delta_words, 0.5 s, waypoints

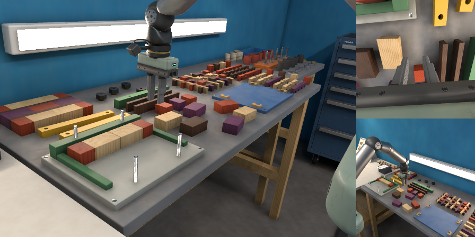R -44 281 828, -1 100 0, -80 -1 61, 25. Base. Camera 351, 3 38 92, 100 -7 0

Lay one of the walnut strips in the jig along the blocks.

R right 26 down 9 away 139 tipaway 0
